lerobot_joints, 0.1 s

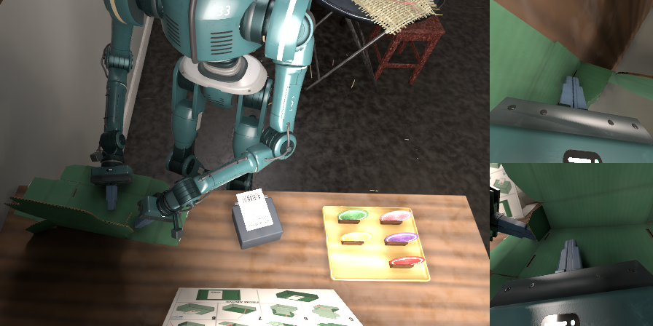R joints -5 23 -23 94 33 -5 -14, 499 -156 15, 89 39 -25, 40 -91 0, 0. L joints 28 9 -43 79 43 -51 65, 521 -50 22, 38 -62 -69, 35 -59 73, 0. Torso joints 428. Base. Camera 755 301 939, -50 -12 -86, -30 95 5
{"right_j1.pos": -4.9, "right_j2.pos": 23.3, "right_j3.pos": -22.7, "right_j4.pos": 93.8, "right_j5.pos": 33.3, "right_j6.pos": -4.8, "right_j7.pos": -14.1, "right_grip.pos": 0, "left_j1.pos": 28.1, "left_j2.pos": 8.9, "left_j3.pos": -43.3, "left_j4.pos": 79.1, "left_j5.pos": 43.0, "left_j6.pos": -51.3, "left_j7.pos": 65.0, "left_grip.pos": 0, "t1.pos": 428.1, "forward.pos": 0.0, "left.pos": 0.0, "turn_left.pos": 0.0}

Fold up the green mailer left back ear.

{"right_j1.pos": -4.8, "right_j2.pos": 22.9, "right_j3.pos": -22.9, "right_j4.pos": 92.1, "right_j5.pos": 33.2, "right_j6.pos": -7.8, "right_j7.pos": -14.0, "right_grip.pos": 0, "left_j1.pos": 26.7, "left_j2.pos": 2.0, "left_j3.pos": -42.8, "left_j4.pos": 77.2, "left_j5.pos": 27.7, "left_j6.pos": -50.2, "left_j7.pos": 78.3, "left_grip.pos": 5, "t1.pos": 427.0, "forward.pos": 0.1, "left.pos": -0.1, "turn_left.pos": 0.0}
